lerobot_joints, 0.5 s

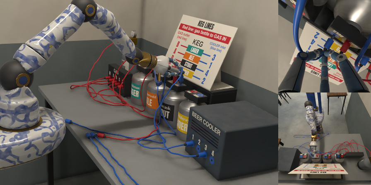R joints -14 44 0 91 32 -29 -117, 797 114 1030, 94 -4 -33, 2 100 -6, 3, tips 0 -14 147, 4 5 147, -8 4 146. Torso joints 543. Base. Camera -122 -1206 1478, 45 83 -33, 89 -46 6
{"j1.pos": -13.9, "j2.pos": 44.4, "j3.pos": -0.2, "j4.pos": 90.8, "j5.pos": 32.4, "j6.pos": -28.8, "j7.pos": -117.3, "grip.pos": 2, "thumb_x.pos": 0.0, "thumb_y.pos": -14.1, "thumb_z.pos": 147.4, "index_x.pos": 3.9, "index_y.pos": 4.8, "index_z.pos": 147.3, "middle_x.pos": -7.5, "middle_y.pos": 4.3, "middle_z.pos": 146.3, "t1.pos": 543.4, "forward.pos": 0.0, "left.pos": 0.0, "turn_left.pos": 0.0}

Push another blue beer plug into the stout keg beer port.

{"j1.pos": -14.6, "j2.pos": 43.1, "j3.pos": -1.2, "j4.pos": 91.2, "j5.pos": 33.7, "j6.pos": -27.2, "j7.pos": -118.4, "grip.pos": 0, "thumb_x.pos": 0.0, "thumb_y.pos": -6.7, "thumb_z.pos": 144.4, "index_x.pos": -3.3, "index_y.pos": -2.1, "index_z.pos": 143.2, "middle_x.pos": -1.0, "middle_y.pos": 0.9, "middle_z.pos": 143.2, "t1.pos": 543.3, "forward.pos": 0.0, "left.pos": -0.2, "turn_left.pos": 0.0}
